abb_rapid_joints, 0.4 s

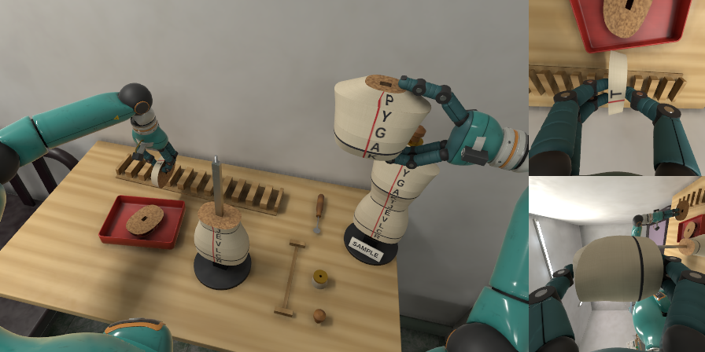R joints 74 63 -1 64 142 -91 132, 505 -275 509, 4 100 1, 3 1 -100, 105, tips 0 -66 145, 12 56 146, -12 56 146. L joints 94 58 -70 73 -93 85 129, 615 261 146, 17 1 -99, -6 100 0, 16, tips 0 17 145, 12 -16 146, -12 -16 146. Torso joints 467. Base. Camera -4 -211 834, 69 19 -70, 31 -95 5
T_ROB_R: MoveAbsJ [74.1,62.8,-1.4,63.8,141.8,-91.2,132.2], vmax, fine, tool0;
T_ROB_R: g_MoveTo 104.9;
T_ROB_R: Set_thumb [0.0,-66.0,145.1];
T_ROB_R: Set_index [11.5,56.0,146.5];
T_ROB_R: Set_middle [-11.5,56.0,146.3];
T_ROB_L: MoveAbsJ [93.8,57.9,-69.6,73.2,-92.5,85.3,129.2], vmax, fine, tool0;
T_ROB_L: g_MoveTo 15.6;
T_ROB_L: Set_thumb [0.0,16.7,144.8];
T_ROB_L: Set_index [11.5,-16.0,146.3];
T_ROB_L: Set_middle [-11.5,-16.0,146.0];
Set_torso [467.3];
Set_base [0.0,0.0,0.0];

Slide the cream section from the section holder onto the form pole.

T_ROB_R: MoveAbsJ [74.0,62.8,-1.4,63.9,141.8,-91.0,132.3], vmax, fine, tool0;
T_ROB_R: g_MoveTo 90.1;
T_ROB_R: Set_thumb [0.0,-51.4,147.3];
T_ROB_R: Set_index [11.5,42.2,147.7];
T_ROB_R: Set_middle [-11.5,41.5,147.2];
T_ROB_L: g_MoveTo 0.9;
T_ROB_L: Set_thumb [0.0,-8.8,132.5];
T_ROB_L: Set_index [11.5,7.4,135.5];
T_ROB_L: Set_middle [-11.5,7.5,134.5];
Set_base [-11.4,12.3,0.0];
